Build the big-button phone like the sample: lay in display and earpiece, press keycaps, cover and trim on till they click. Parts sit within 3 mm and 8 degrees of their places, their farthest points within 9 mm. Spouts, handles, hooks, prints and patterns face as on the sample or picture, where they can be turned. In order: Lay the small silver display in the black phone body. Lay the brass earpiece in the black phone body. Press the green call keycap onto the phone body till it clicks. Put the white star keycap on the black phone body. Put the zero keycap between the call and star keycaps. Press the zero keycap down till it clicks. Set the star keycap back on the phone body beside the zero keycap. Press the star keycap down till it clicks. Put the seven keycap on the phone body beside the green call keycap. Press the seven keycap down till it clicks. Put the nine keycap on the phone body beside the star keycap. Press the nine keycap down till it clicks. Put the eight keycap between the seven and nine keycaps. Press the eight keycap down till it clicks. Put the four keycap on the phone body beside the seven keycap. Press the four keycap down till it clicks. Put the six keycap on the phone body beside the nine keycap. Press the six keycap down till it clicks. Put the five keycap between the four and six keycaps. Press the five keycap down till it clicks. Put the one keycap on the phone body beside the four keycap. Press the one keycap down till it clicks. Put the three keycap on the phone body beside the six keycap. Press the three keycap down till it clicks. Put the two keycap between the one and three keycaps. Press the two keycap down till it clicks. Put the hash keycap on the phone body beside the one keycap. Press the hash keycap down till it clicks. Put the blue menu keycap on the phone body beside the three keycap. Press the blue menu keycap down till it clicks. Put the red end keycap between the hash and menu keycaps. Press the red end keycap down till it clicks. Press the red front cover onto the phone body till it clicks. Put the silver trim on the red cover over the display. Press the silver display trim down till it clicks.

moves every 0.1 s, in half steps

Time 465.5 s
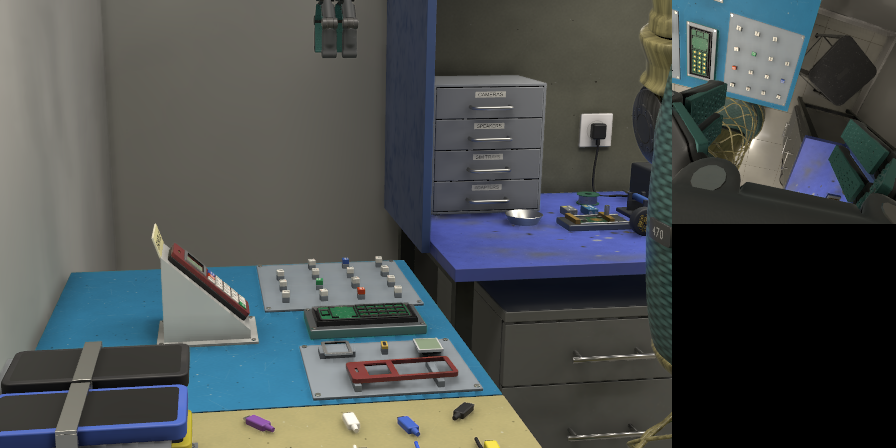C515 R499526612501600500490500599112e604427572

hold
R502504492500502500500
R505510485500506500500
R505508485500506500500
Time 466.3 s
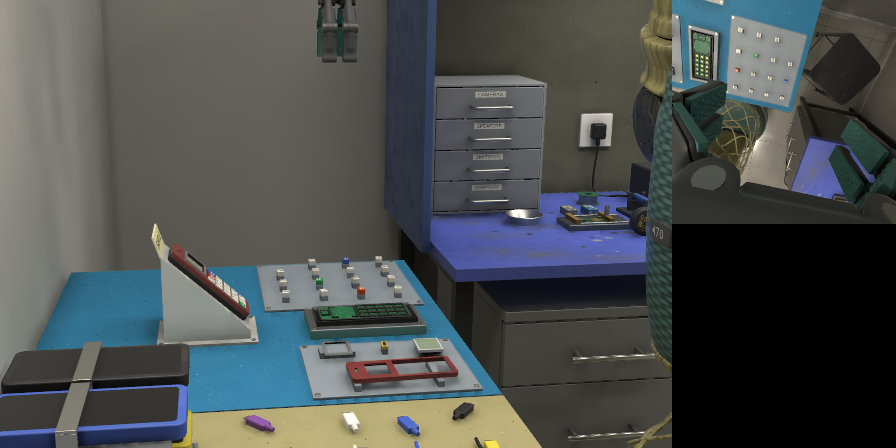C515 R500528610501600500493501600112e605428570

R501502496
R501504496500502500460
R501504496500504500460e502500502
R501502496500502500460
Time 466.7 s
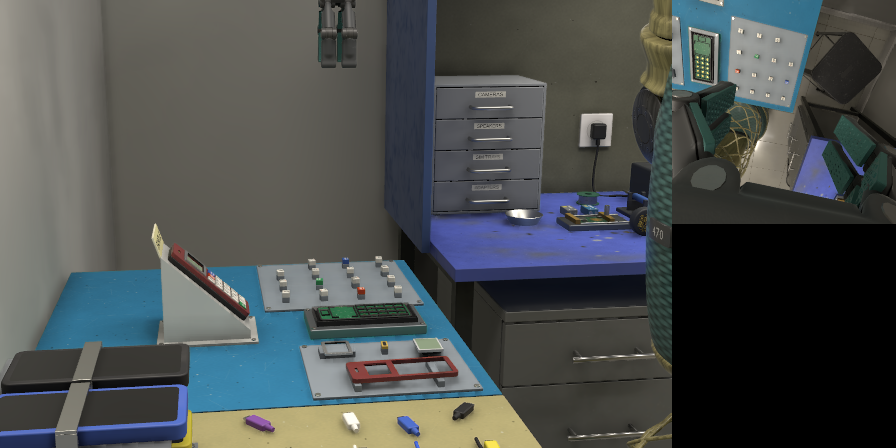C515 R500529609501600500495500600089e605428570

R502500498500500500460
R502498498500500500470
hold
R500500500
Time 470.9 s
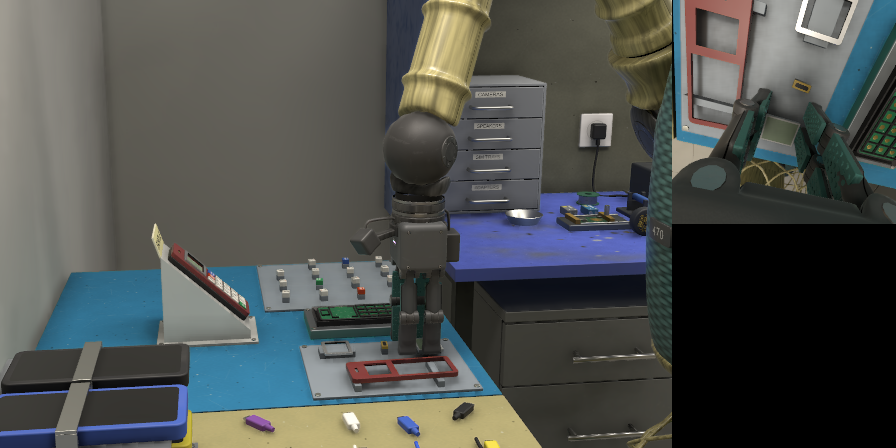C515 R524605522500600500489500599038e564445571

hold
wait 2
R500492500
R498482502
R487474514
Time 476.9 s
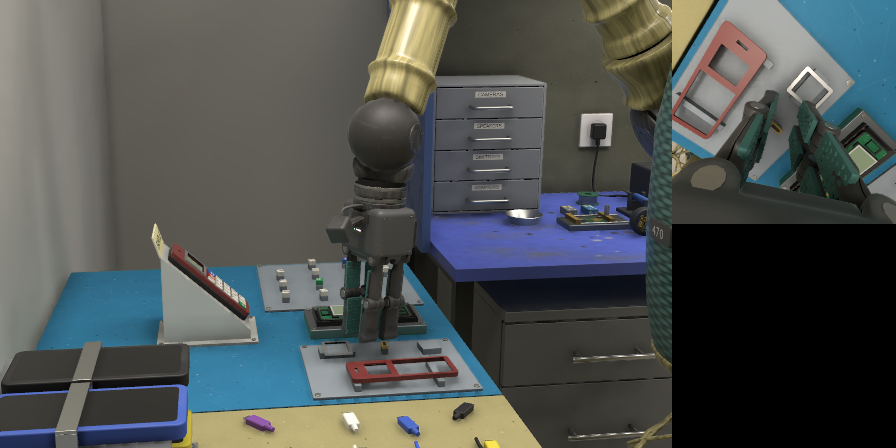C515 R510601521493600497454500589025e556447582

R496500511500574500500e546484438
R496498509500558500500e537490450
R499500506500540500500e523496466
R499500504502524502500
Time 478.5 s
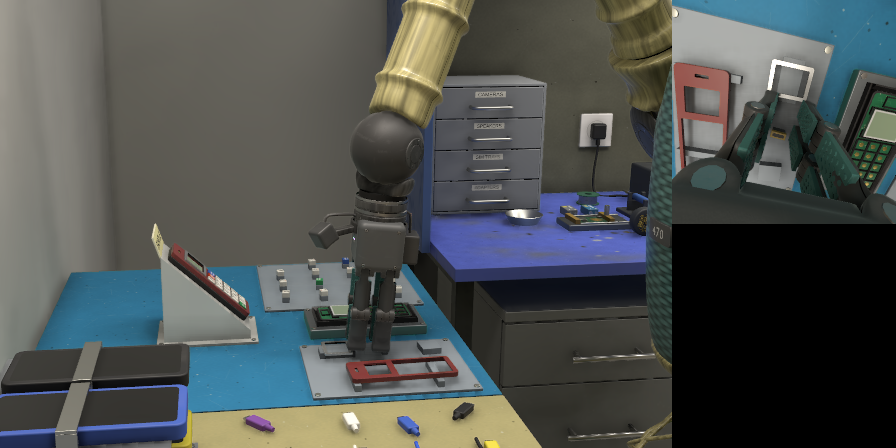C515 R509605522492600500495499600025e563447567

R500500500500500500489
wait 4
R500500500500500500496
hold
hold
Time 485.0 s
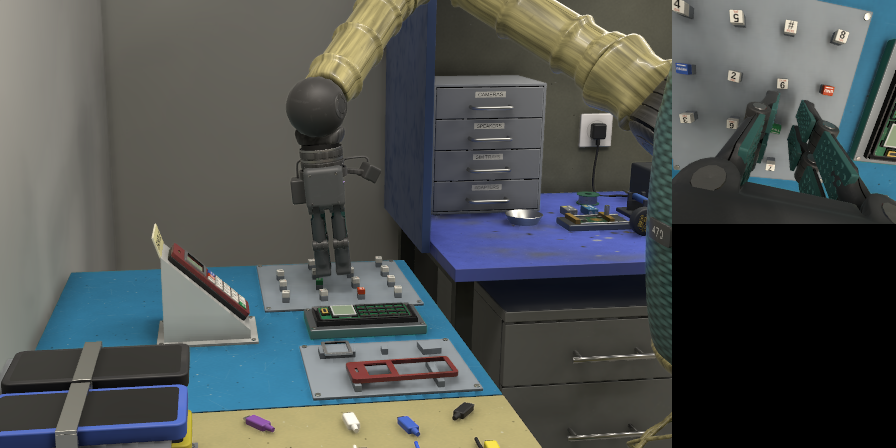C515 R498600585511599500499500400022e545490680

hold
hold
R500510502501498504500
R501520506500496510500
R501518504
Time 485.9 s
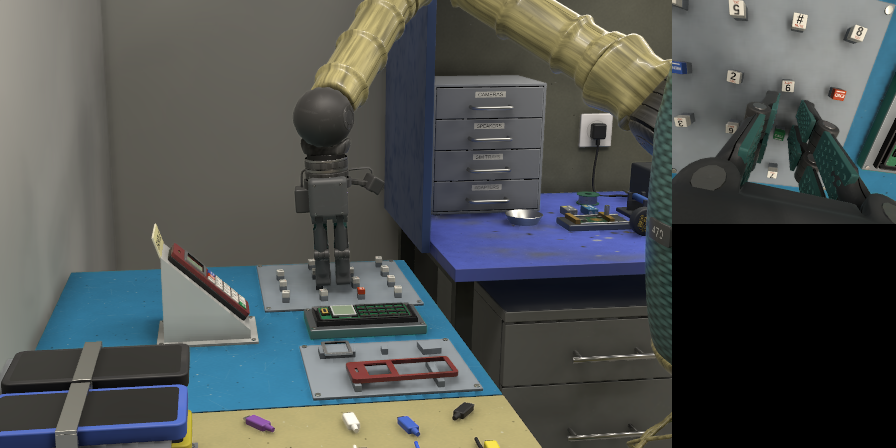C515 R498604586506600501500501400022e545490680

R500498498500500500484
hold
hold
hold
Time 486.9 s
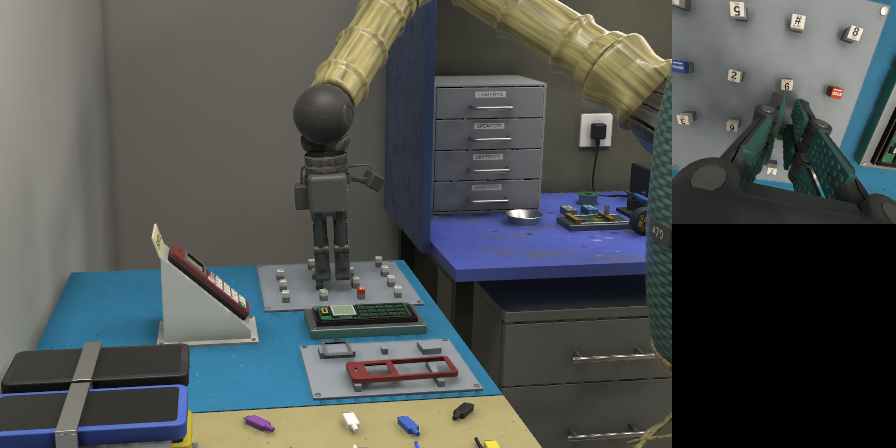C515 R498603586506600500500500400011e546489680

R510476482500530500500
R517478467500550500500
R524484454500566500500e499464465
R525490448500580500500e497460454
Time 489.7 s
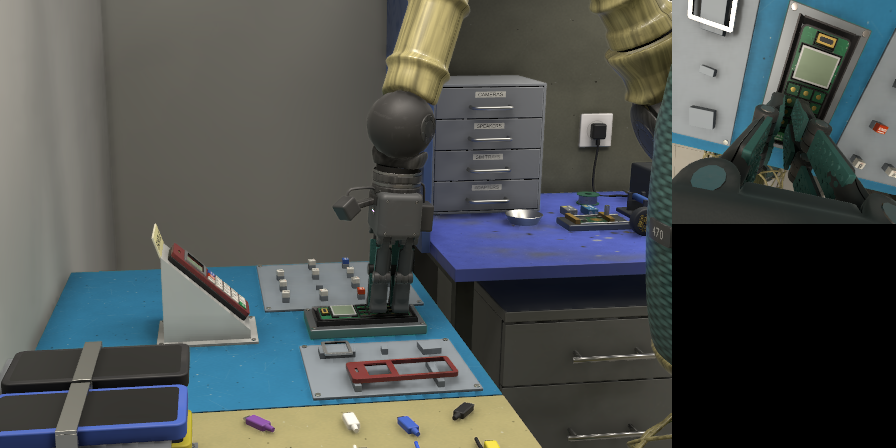C515 R517602546495600500486500599011e563441591

hold
hold
R502504500
R500510500
R500524500
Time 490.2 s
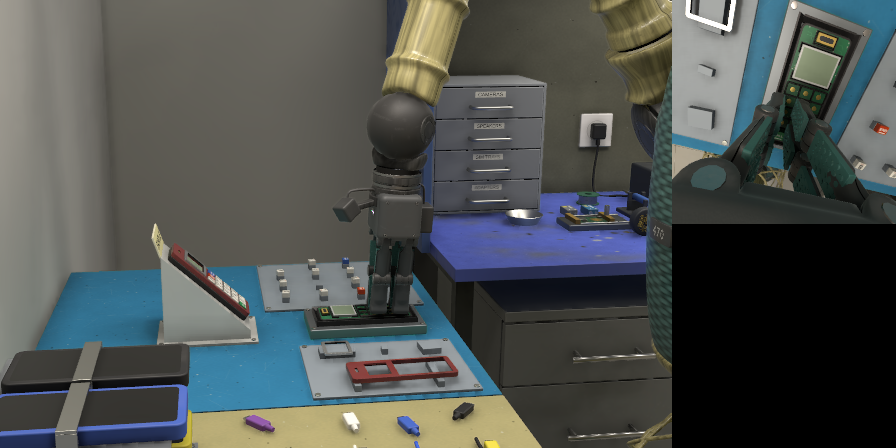C515 R517602546495600500486500599011e563441591

R500536500
R500534500
R502534500
hold
hold
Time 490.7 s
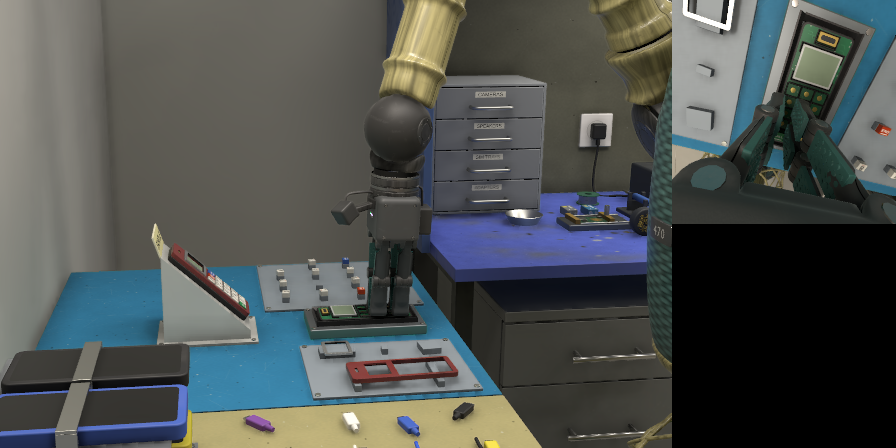C515 R517603546496600500486499599011e561442592

R502518500
R500504500499500504510
R500502500500500502505
R500502500
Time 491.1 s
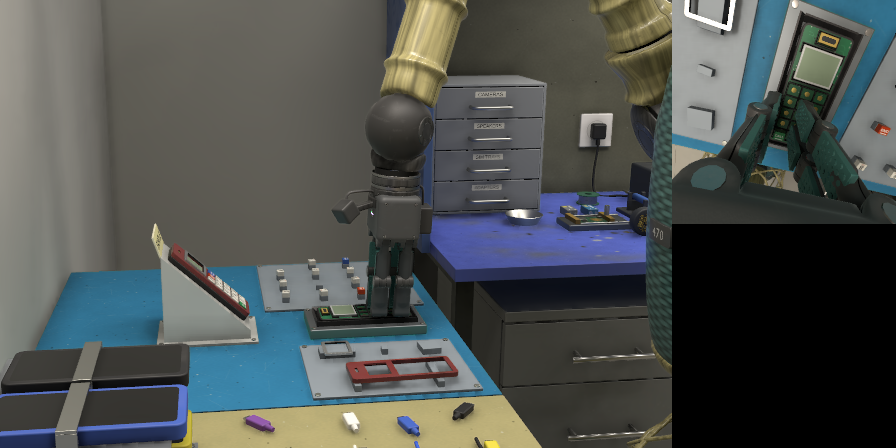C515 R517603546496600500486499599019e562442591

hold
R500502500
R500502500500500502500
hold
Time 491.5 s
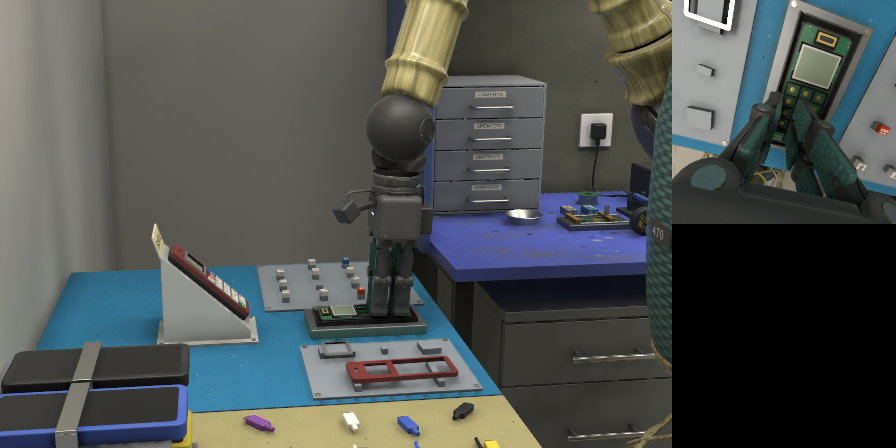C515 R517603546495600500486499599016e563441591

hold
R500488500
R500474500500498500505e511490525
R497474504500486500500e504492538
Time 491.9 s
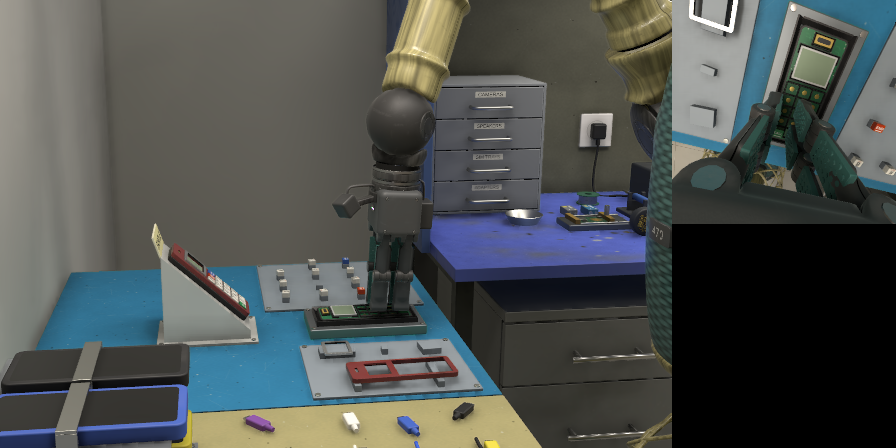C515 R517600546495600500486499599019e564440593

R492482507500472500500e493500545
R485490511500454500500e476510565
R482494517500436500500
R482498519500420500500
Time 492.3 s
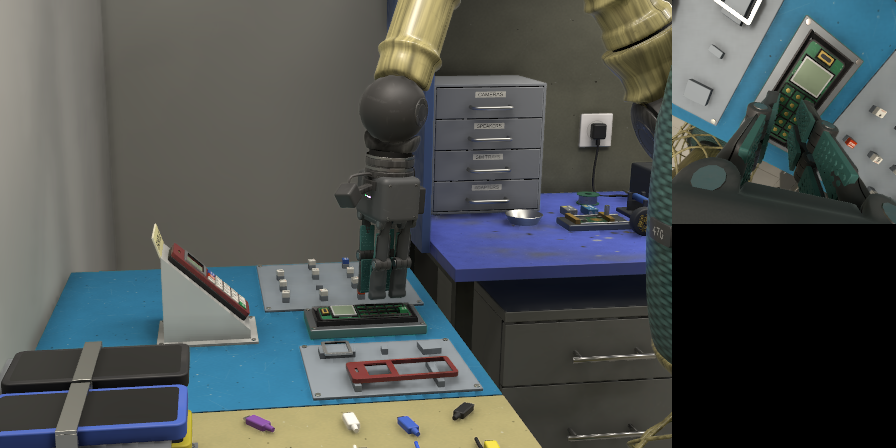C515 R514597549495600498453499588021e560442607

R482500519500410502500
R484500517500404502500
R488500520500402500500e453562617
R489502522500402500500e456570615
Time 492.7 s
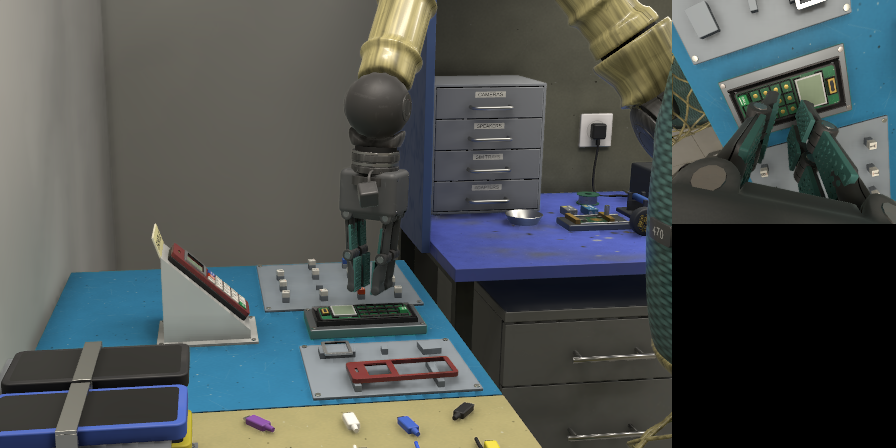C515 R511597553498600495406499535021e550453631

R487504524500402500500
R486502526500402500500
R488502526500402500500
R488504530500402500500e478566577
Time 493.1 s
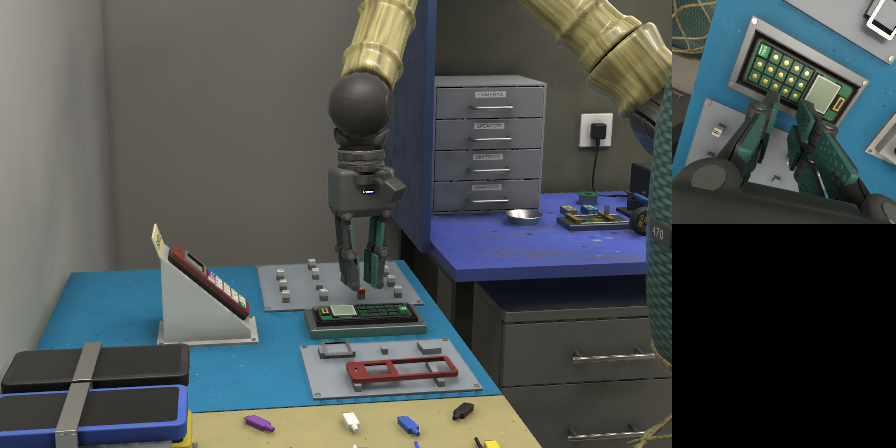C515 R508597559502600495407500462021e544468652

R485504532500402500500e481566570
R485504534500402500500e487558561
R483504533500402502500e491552551
R481504533500406502500e493548543
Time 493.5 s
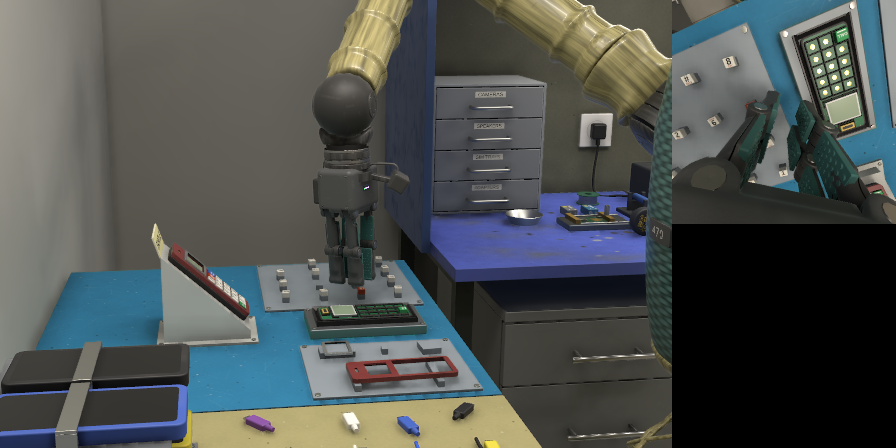C515 R504598567505600497458500409021e541481666

R481508535502410500500e494544538
R484508529502424500500e494536527
R486508520500442500500
R492508511500460500500
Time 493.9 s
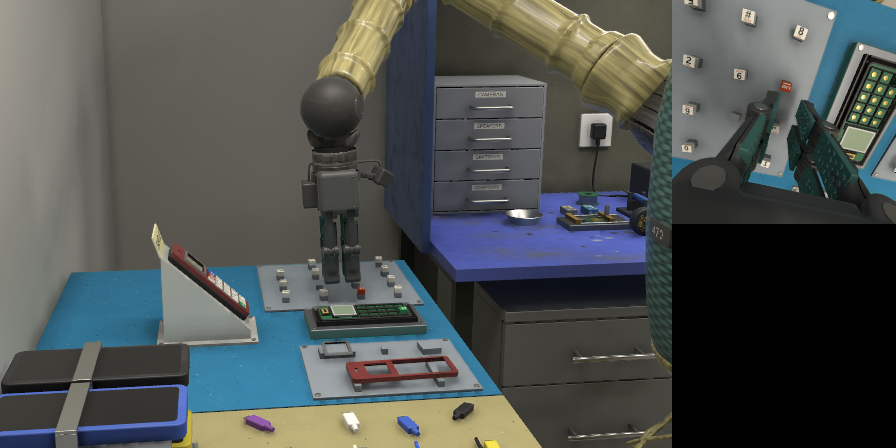C515 R501599573506600501514500401021e540489672

R497508505500476500500
R500502502500488500500
R500500500
hold
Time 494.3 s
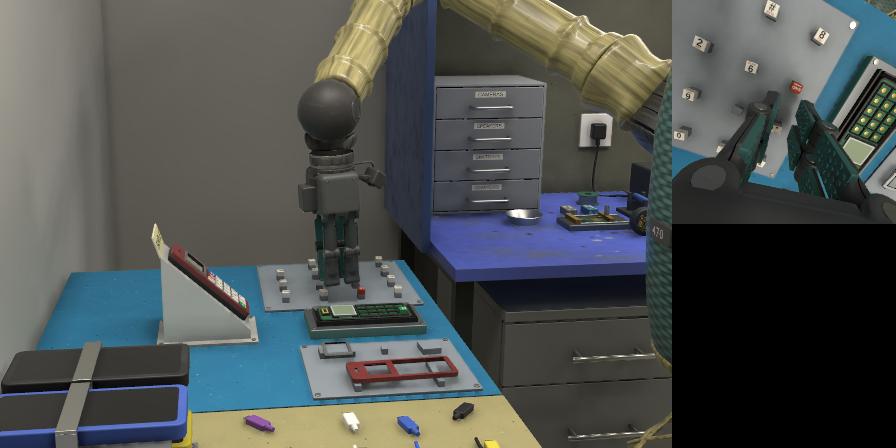C515 R500601574506600501526500403021e539491673

hold
R500510502
R497518504
R498518502
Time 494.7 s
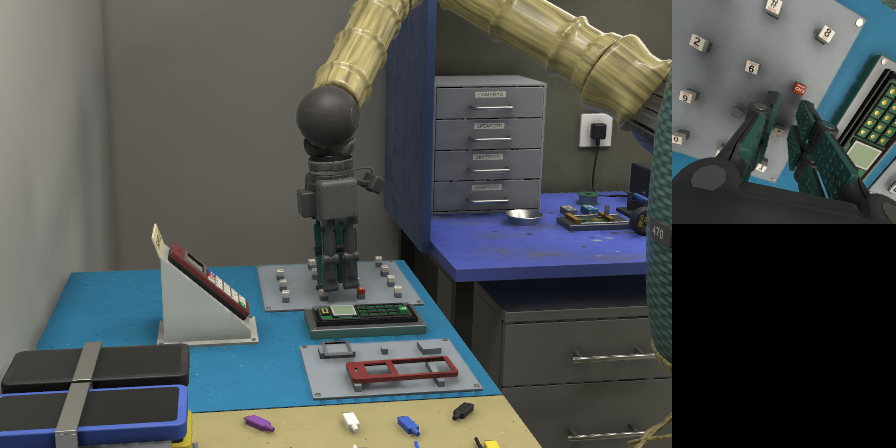C515 R500603575506600501526500403021e539491673

R498512500
R500504498
hold
R500500498502500500485
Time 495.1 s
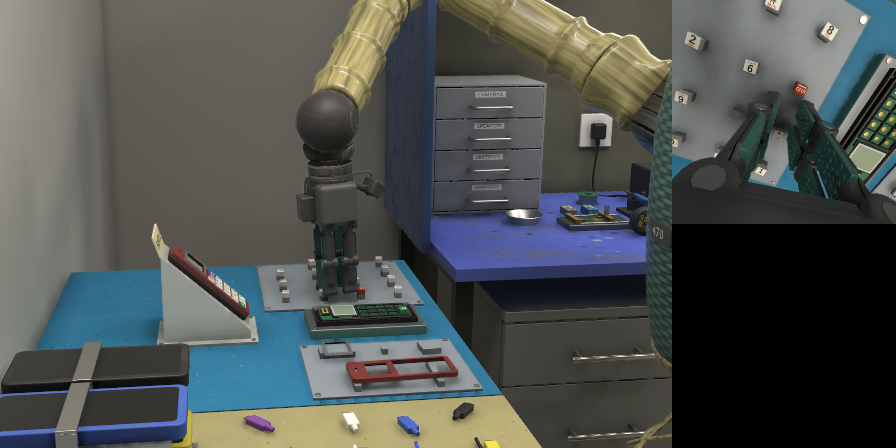C515 R500604575506600501526500403021e538492672

hold
hold
hold
hold
hold
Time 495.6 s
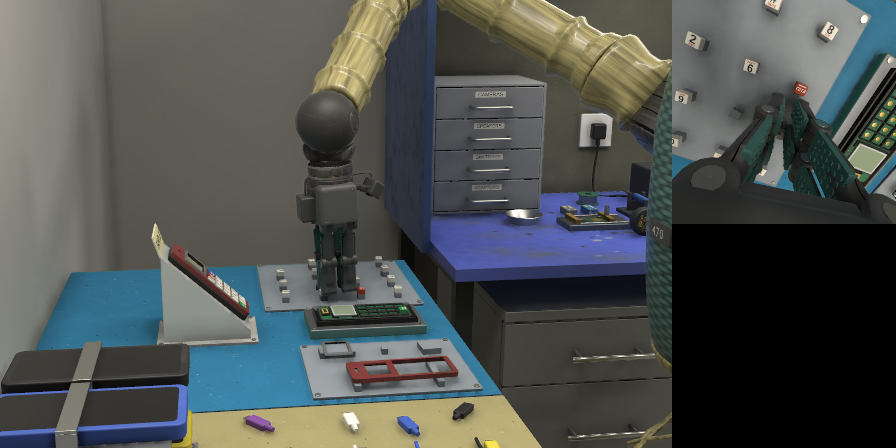C515 R500604574506600502526500403011e538491672

R500492500
R502484500500502500500
R505480497500514500500
R508482491500530500500e506488499
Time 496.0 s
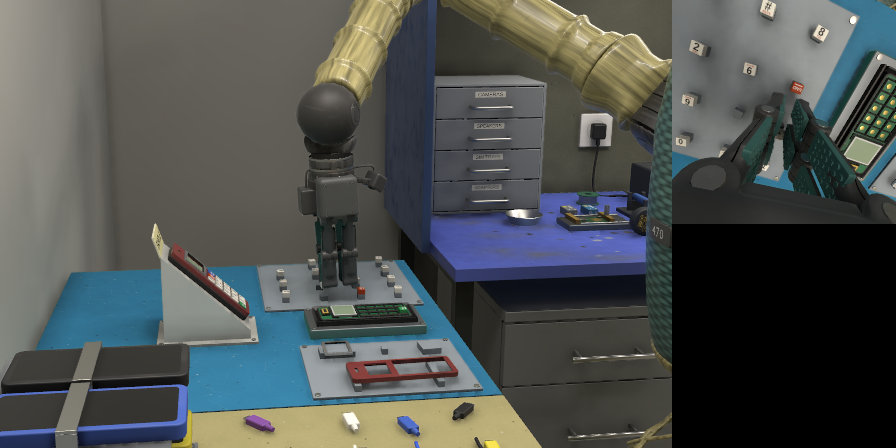C515 R500601574506600502518500402011e539490672

R512482482500548500500e506482493
R517484477500562500500e508472483
R520488472500580500500e510462473
R521492470498592500500e511456468
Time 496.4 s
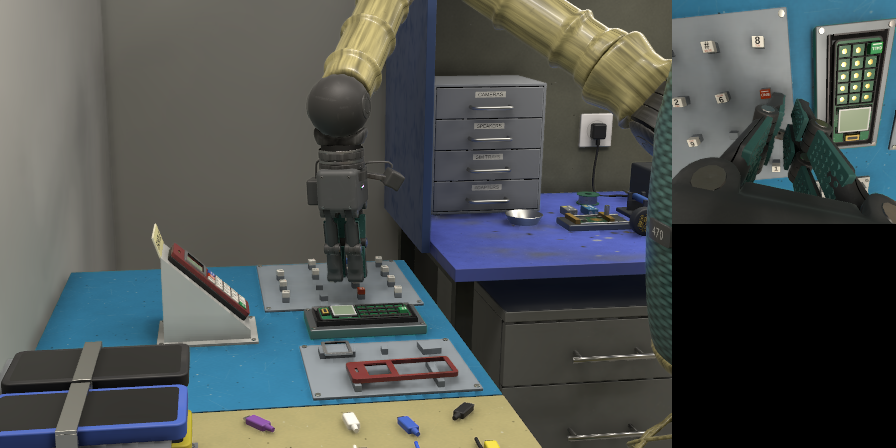C515 R504598569505600498466500406011e541484668

R521496470498596500500e510452461
R518496471500598500500e511448455
R516496473500600500500e515444448
R516498473500598500500e517442440
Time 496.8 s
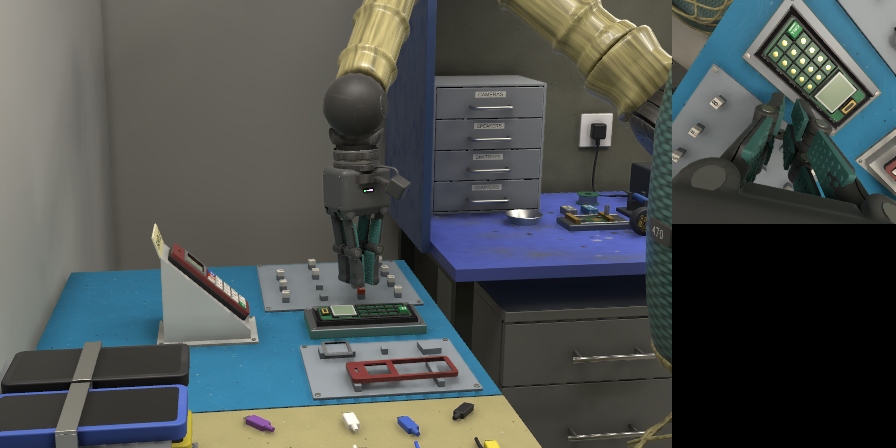C515 R508598563502600495411500454011e543472658

R515500475500600500500
R513500478498600500500
R512498480498598500500
R514498482500598498500e533436409
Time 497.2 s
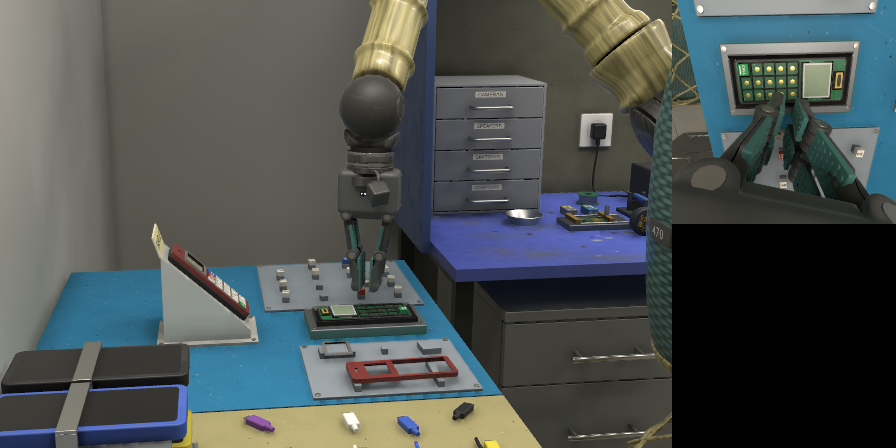C515 R511598558498600494404499527011e549458641

R514500482500598498500e535440401
R515500485500598500500e541442392
R517502487500596500500e543448390
R517502489500588500500e542458396
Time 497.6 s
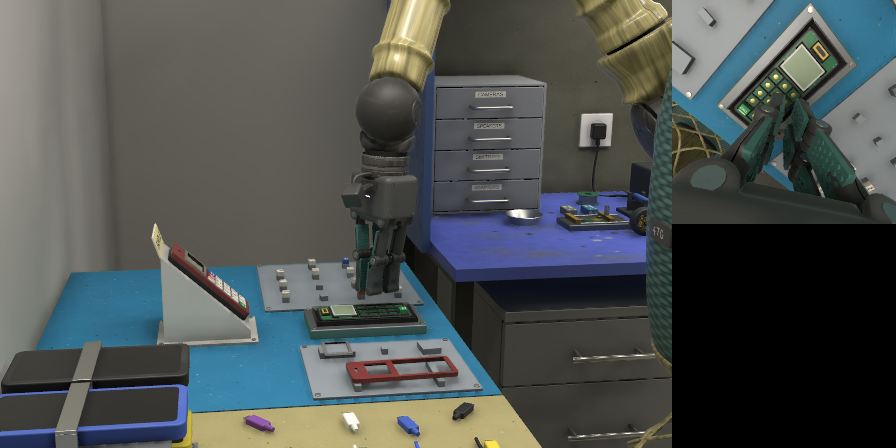C515 R514598555495600497447499585011e557445618

R514504491500574498500e534472413
R512506492500558498500e524482432
R507506497500540500500e516490454
R504504499500524500500
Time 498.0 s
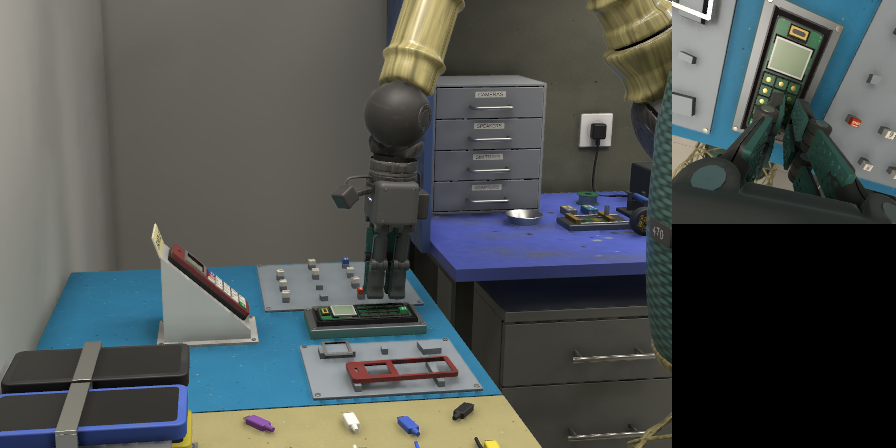C515 R516599553494600500484499599011e563440602

hold
R500502500500502500500
R500500500
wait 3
R500506500
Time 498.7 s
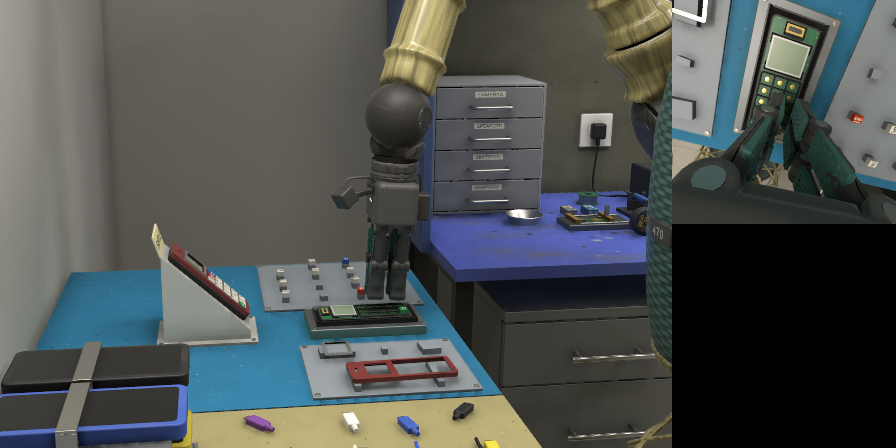C515 R516600553494600500487499599011e563440601

R500510500
R500510500
R500506500
R500504500
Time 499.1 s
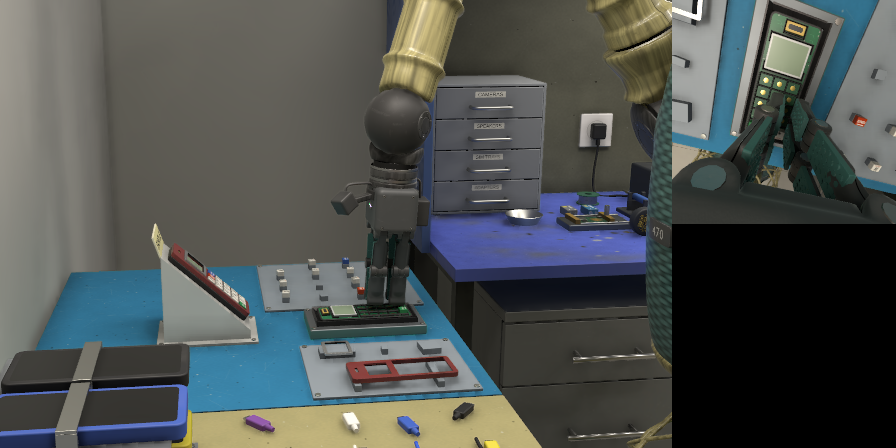C515 R516602553495600500487499599011e562441599

hold
hold
R500504500
R502510500
R502524500
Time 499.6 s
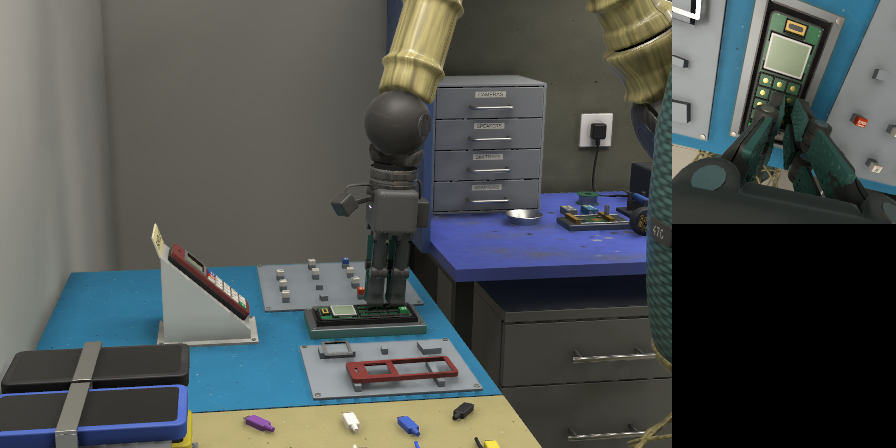C515 R516602553495600500487500599011e561441599

R500536500
R500536500
hold
hold
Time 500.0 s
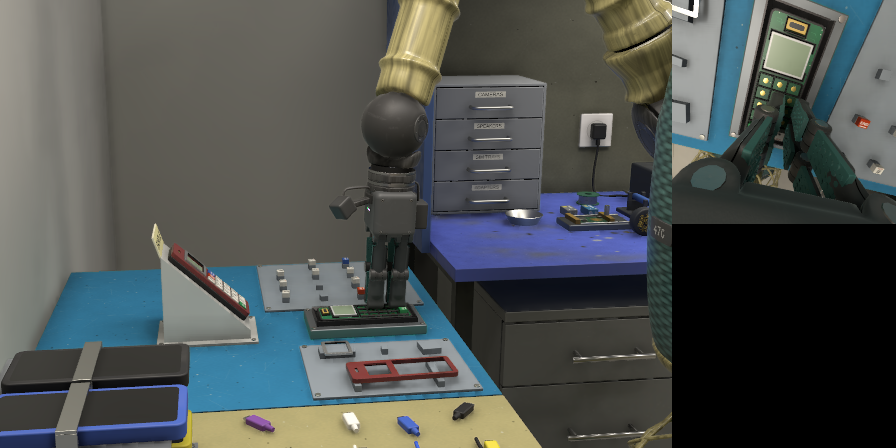C515 R516603553496600500486500599011e559442600

R500518500
R500504500501500504510
R500502500501500504505
hold
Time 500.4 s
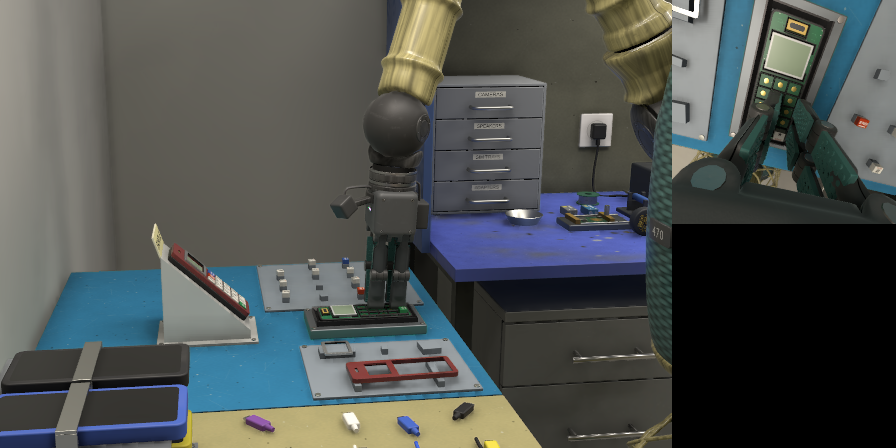C515 R516603553495600500486499599016e561442599

R500502500
hold
hold
hold
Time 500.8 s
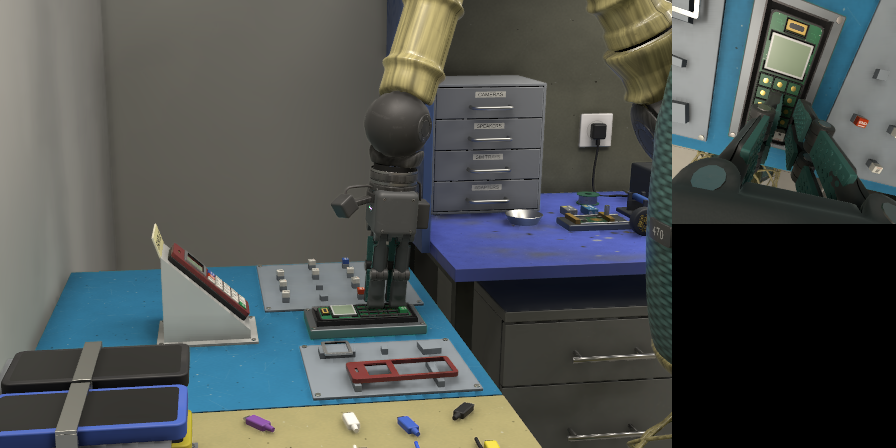C515 R516603553494600500487499599016e562441598

R500488500
R500472502500502500505
R492468511500514500500e517488526
R481476523500530500500
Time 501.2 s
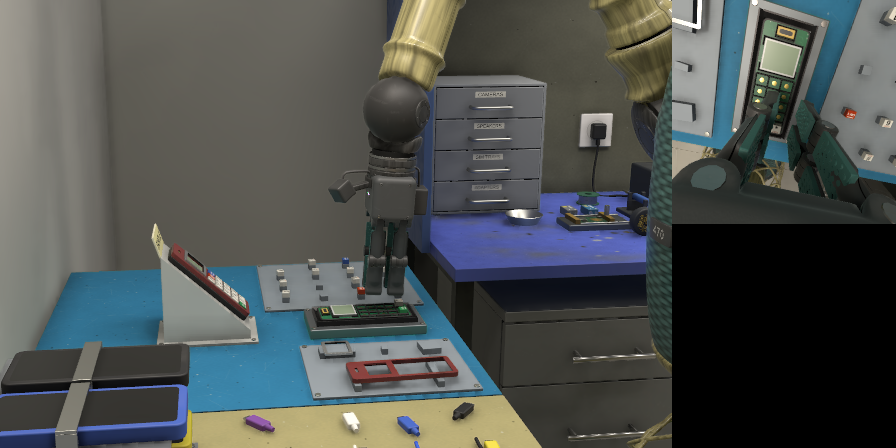C515 R515597555494600500494499600021e564439602

R468488538500550500500
R459494551498566498500
R460498557498584498500
R459502559500596498500e503500466
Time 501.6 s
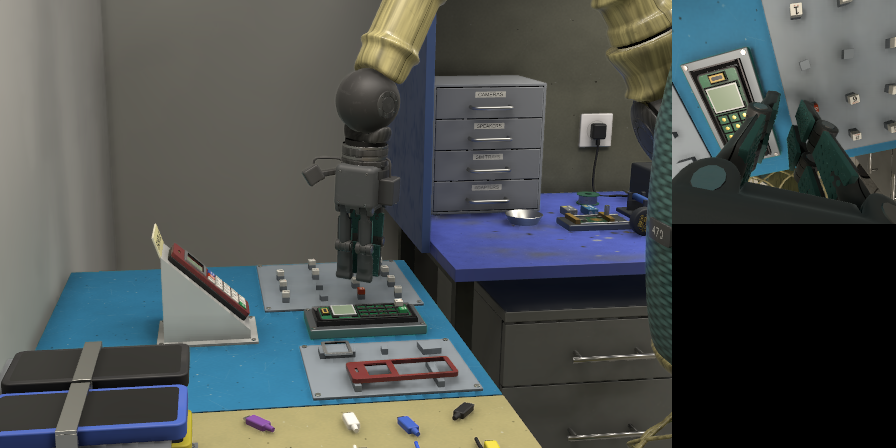C515 R507596567497600502548500588021e566438600

R462504555500602498500e500502461
R464504554500604500500e498504461
R466504554500602500500e496506460
R467502552498600500500
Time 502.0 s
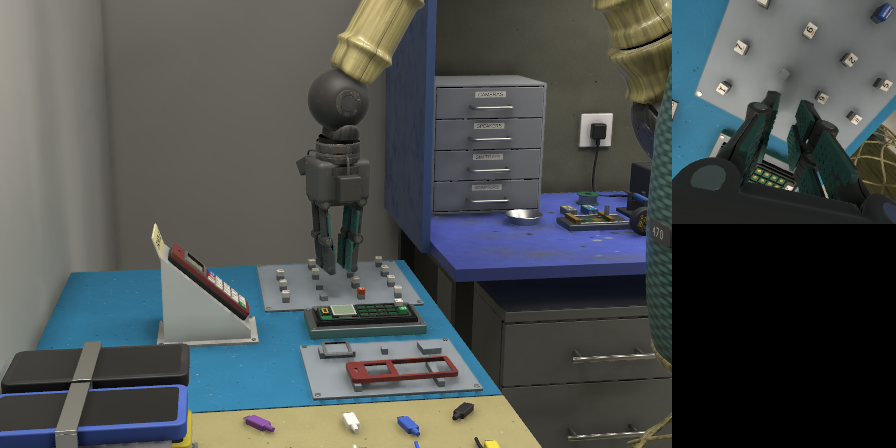C515 R499597579500600503596499528021e565439593

R467502550498602502500
R467502548500602500500
R468502544500602500500e485516452
R467504542500602502500e483520456
